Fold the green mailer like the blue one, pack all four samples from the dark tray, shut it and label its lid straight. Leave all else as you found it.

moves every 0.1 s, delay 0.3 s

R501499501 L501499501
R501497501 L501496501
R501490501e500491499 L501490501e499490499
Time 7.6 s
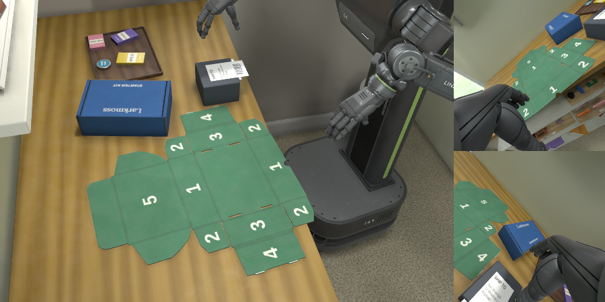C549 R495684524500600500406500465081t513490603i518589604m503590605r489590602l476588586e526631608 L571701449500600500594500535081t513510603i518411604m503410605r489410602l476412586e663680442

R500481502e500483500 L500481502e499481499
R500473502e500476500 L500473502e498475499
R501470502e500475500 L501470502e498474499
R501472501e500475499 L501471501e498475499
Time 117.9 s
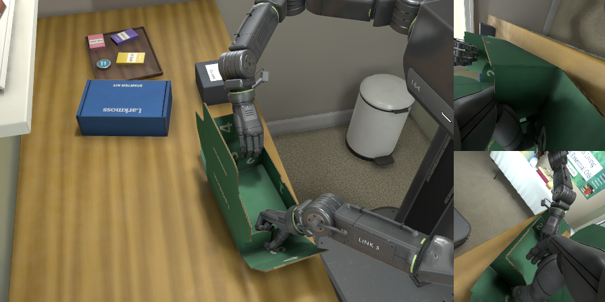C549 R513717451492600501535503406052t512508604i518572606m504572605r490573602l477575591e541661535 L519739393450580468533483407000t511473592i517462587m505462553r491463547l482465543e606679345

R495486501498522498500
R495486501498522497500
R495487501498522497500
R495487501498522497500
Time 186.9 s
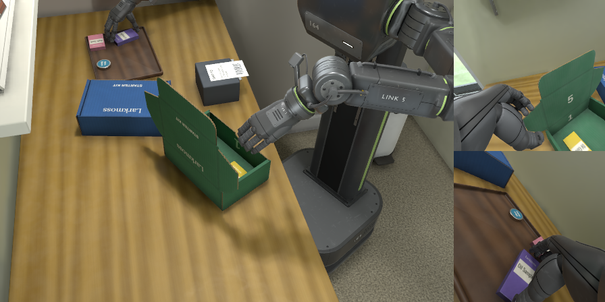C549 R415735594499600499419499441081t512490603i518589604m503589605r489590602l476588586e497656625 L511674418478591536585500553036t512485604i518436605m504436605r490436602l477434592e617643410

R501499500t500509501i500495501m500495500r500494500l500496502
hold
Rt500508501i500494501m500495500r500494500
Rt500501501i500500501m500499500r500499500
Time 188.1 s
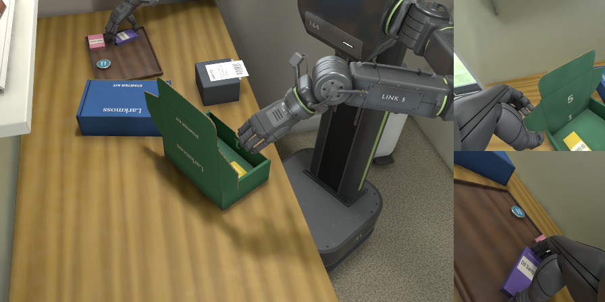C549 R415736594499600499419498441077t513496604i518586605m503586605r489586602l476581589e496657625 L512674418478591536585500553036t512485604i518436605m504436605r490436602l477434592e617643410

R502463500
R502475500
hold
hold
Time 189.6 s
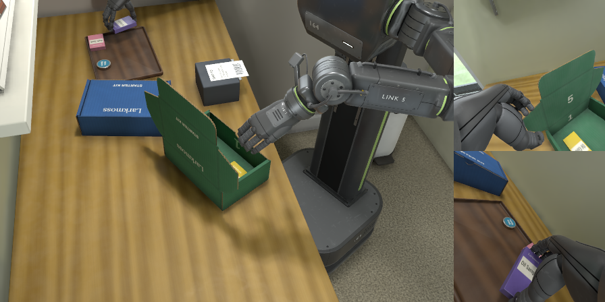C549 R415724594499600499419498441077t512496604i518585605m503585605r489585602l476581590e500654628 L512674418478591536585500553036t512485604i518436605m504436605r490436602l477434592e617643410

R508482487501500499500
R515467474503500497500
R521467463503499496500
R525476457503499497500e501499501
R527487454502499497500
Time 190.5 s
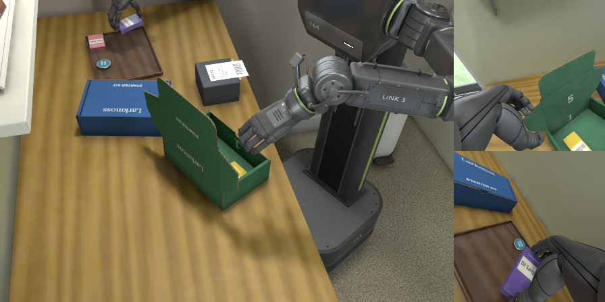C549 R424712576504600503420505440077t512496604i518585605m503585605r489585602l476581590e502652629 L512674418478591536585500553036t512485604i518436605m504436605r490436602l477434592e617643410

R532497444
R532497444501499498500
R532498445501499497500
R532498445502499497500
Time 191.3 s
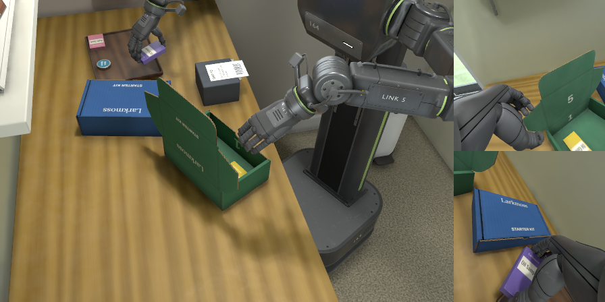C549 R444711538510599508422513439077t513496604i517586605m503585605r489585602l476581590e489658617 L512674418478591536585500553036t512485604i518436605m504436605r490436602l477434592e617643410

R533500445498499501500e479514453
R533500445497499502500e481509451
R533501445497499503500e482497447
R533501445497499503500e484488443
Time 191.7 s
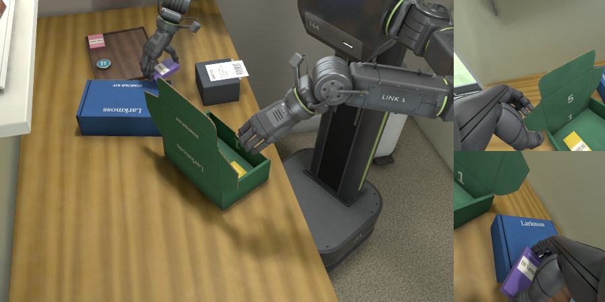C549 R457710514512599509423515439077t513496604i517586605m503585605r489585602l476581590e478663602 L512674418478591536585500553036t512485604i518436605m504436605r490436602l477434592e617643410

R532501446497499503500e488483440
R532502447497499503500e492479440
R531503448497499504500e497476438 Le500500500
R530504451497499504500e502474439 Le499500500
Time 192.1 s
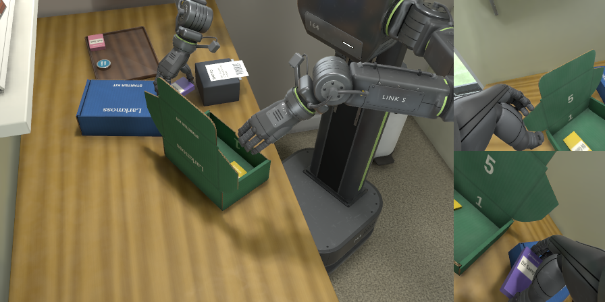C549 R468711493508599506423510437077t513496604i517586605m503585605r490585602l476581590e471664583 L512674418478591536585500553036t512485604i518436605m504436605r490436602l477434592e617643410

R528507454496499504500e507477442
R525519459496499503500e510492447
R522534464496499503500e511511453
R516547475497500503500
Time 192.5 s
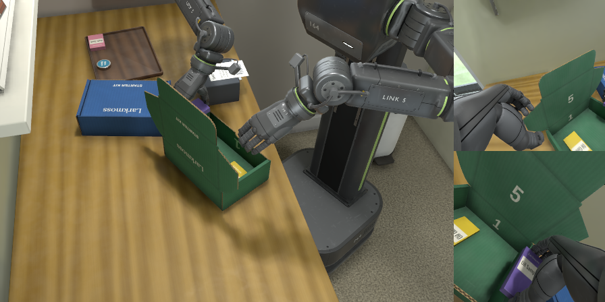C549 R478713473503600503423505436077t513496604i517586605m503585605r490585602l476581590e469655561 L512674417478591536585500553036t512485604i518436605m504436605r490436602l477434592e617643410

R510552485
R505544495498500501500
R502530500i501489502r500496501
R500515502
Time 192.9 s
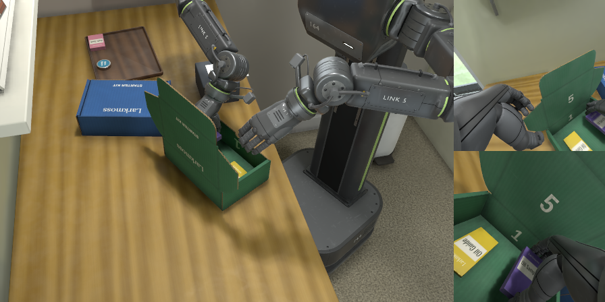C549 R485726461499600500423499436077t513496604i517586605m503585605r490585602l476581590e472656543 L512674417478591536585500553036t512485604i518436605m504436605r490436602l477434592e617643410

hold
hold
hold
hold
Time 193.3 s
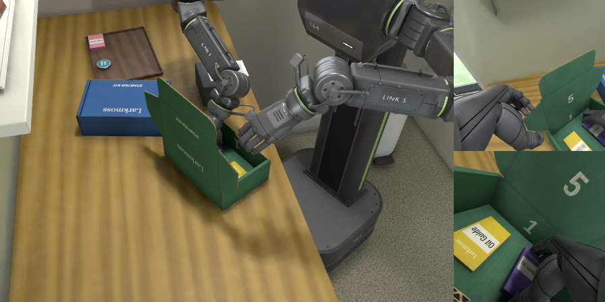C549 R485736460499600499423498436077t513496604i518585605m503585605r490585602l476581590e474665540 L512674418478591536585500553036t512485604i518436605m504436605r490436602l477434592e617643410

hold
R500499502
R499500503
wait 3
Rt500514502i499492502m500496500r500497501
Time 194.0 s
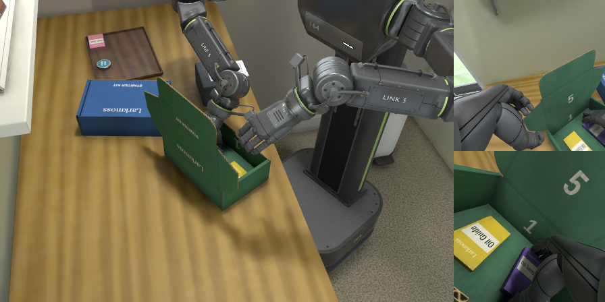C549 R485736460499600499423498436077t513496604i518585605m503585605r490585602l476581590e474665540 L512674417478591536585500553036t512485604i518436605m504436605r490436602l477434592e617643410

Rt500505501i500497501m500499500r500499500
Rt500499500i500501500m500501500r500501500
Rm500502500l500501499
Rt500499500i500502500m500502500r500502500l500502499
Rt500499500i500502500m500503500r500503500l500503499
Rt500495499i500503499r500504500l500505498
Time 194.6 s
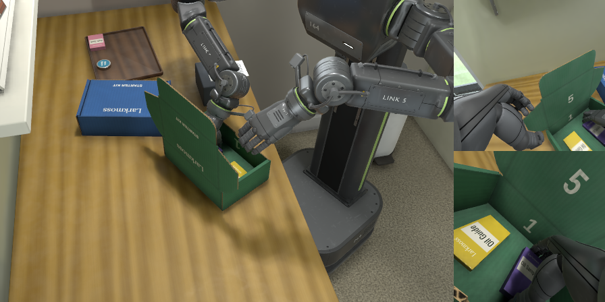C549 R485736460499600499423498436079t512494604i518586605m503585605r489585602l476581590e474665540 L512674417478591536585500553036t512485604i518436605m504436605r490436602l477434592e617643410

Rl500505497
Rt500497500i500501500
hold
hold
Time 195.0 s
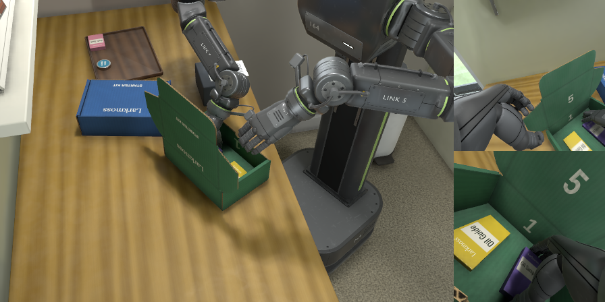C549 R485736460499600499423498436081t512492604i518589604m503589605r489589602l476584588e474665540 L512674417478591536585500553036t512485604i518436605m504436605r490436602l477434592e617643410

hold
R500498501
R500495501
R500488502e500491498
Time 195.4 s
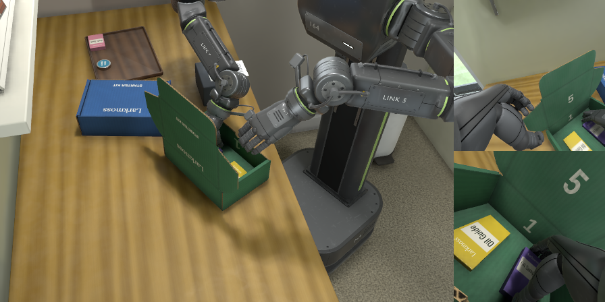C549 R485736460499600499423498436081t512489603i518589604m503589605r489591602l476588586e474665540 L512674417478591536585500553036t512485604i518436605m504436605r490436602l477434592e617643410

R499472503501500500500
R496454505
R489446513501505498500e496457512
R482449522502510497500t500504502i499495502m500498500r500497500l500499501e497447517
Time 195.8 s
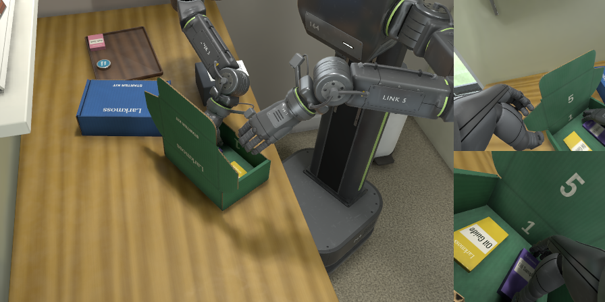C549 R485734460499600499423498436081t512489603i518589604m503589605r489591602l476588586e474664541 L512674417478591536585500553036t512485604i518436605m504436605r490436602l477434592e617643410

R475463529502515497500t500510502i499489501m500493500r500492500l500495503e498453521
R470478534502519497500t500513501i500487501m500488500r500488500l500491505e499467522
R466489537501522498500t500505501i500496500m500499500r500494500l500495503e497481527
R464494540501523498500t500505500i501500500m500499500r500494500l500495502e496489530
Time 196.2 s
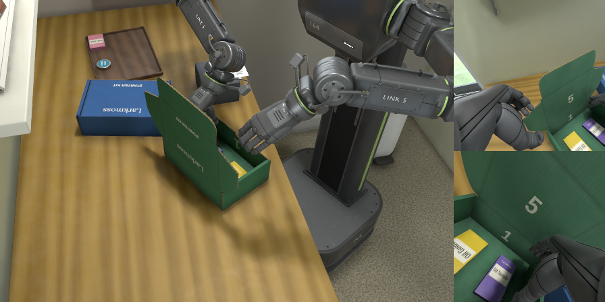C549 R481716465501600500419501442081t512491604i518587605m503588605r489589602l476588586e472650545 L512674417478591536585500553036t512485604i518436605m504436605r490436602l477434592e617643410

R462496542501523498500t500500499i500499500m500499500r500498500l500499500e498488529
R461497544501522497500t500502500m500496500r500496500l500497501e499489530
R461497545501522498500t500501500m500495500r500498500e499493531
R460498546501523498500t500502500i500501500m500500499e499500532
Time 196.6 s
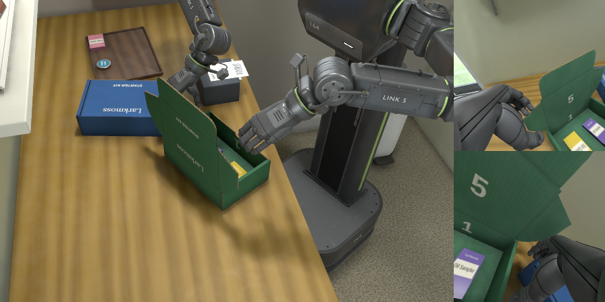C549 R469712479504600500406504465068t512500605i518579606m503583606r489579602l477579590e471641555 L512674417478591536585500553036t512485604i518436605m504436605r490436602l477434592e617643410

R460498546501523498500t500508500i500498500m500499500e500502531
R460499546501523498500t500499500i500500499
R460498545501522498500t500505500i500496500m500496500
R461499544501522498500t500497500i500501500m500497500
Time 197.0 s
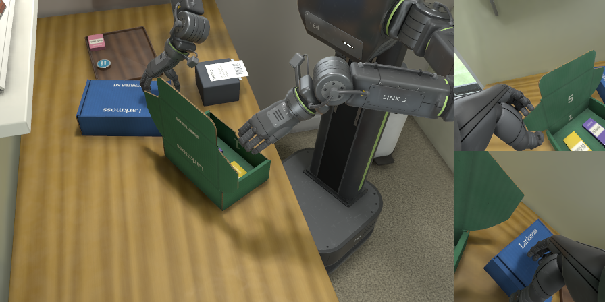C549 R455711495508600499401507493063t513502605i518577606m503579605r490577602l477575592e471638567 L512674418478591536585500553036t512485604i518436605m504436605r490436602l477434592e617643410

R461500544501522499500m500498500
R462500544502522501500i500501500e502504516
R462500544502522503500e502502513
R462501544503522504500e501503509
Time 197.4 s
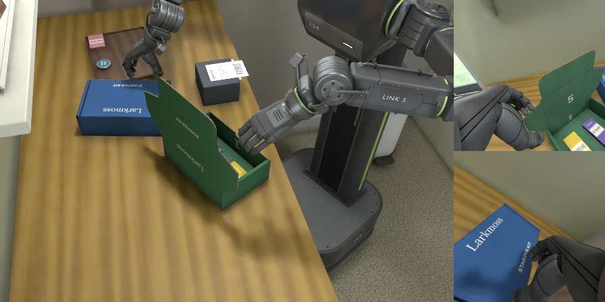C549 R440710512510599497403511521058t513505605i518575605m503576605r490577602l477575592e472640579 L512674418478591536585500553036t512485604i518436605m504436605r490436602l477434592e617643410

R462502544502523504500e501503507
R462502544502523503500e500503503
R463503543502522503500e499503499
R464504541502522503500e498503494
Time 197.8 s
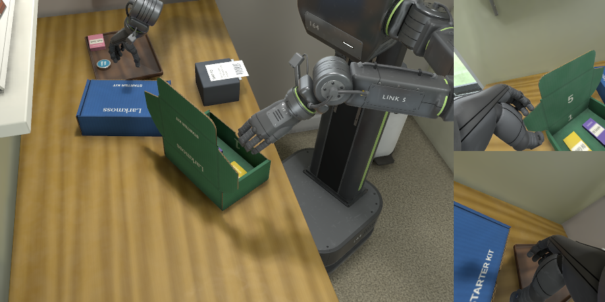C549 R426711528507600497412508548060t512503605i518576605m503576605r490577602l477575592e473642585 L512674418478591536585500553036t512485604i518436605m504436605r490436602l477434592e617643410

R466507538503521504500
R469512535503520504500
R472525531503517504500
R477538526503513503500
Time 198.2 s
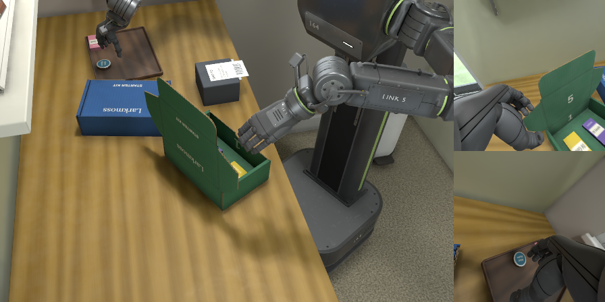C549 R413713544504600497429505571060t512503605i518576605m503576605r490577602l477575592e473643586 L512674418478591536585500553036t512485604i518436605m504436605r490436602l477434592e617643410

R485533517502508502500
hold
hold
R502499500
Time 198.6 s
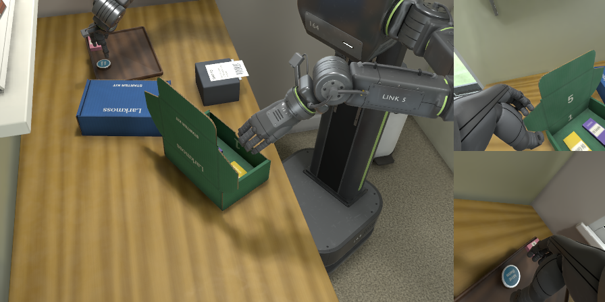C549 R403723556500600501445500584060t512503605i518576605m503576605r490577602l477575592e471648581 L512674418478591536585500553036t512485604i518436605m504436605r490436602l477434592e617643410

hold
hold
hold
R501500499
